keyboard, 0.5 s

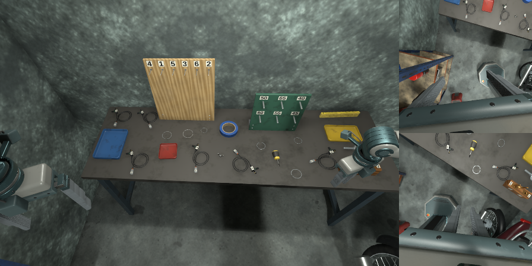R 483 806 368, -1 100 1, 95 0 32, 30. L -362 528 174, 0 100 0, 95 0 32, 128. Base. Camera 1131, -4 80 60, 100 5 0

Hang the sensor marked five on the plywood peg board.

R> d17 f10 s9
